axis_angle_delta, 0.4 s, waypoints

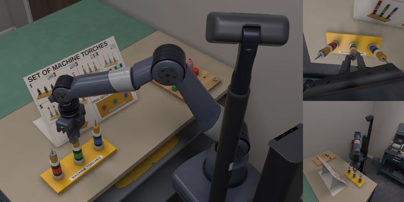R 390 428 150, 1 1 -100, 58 -82 0, 21. Base. Camera -514 693 1147, 62 -40 -67, -54 -84 0

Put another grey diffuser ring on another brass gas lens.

position: 0.0 0.0 0.0; rotation: -0.22 -0.20 -0.96 0.4; gripper: 3.6
base: 0.0 0.0 0.0
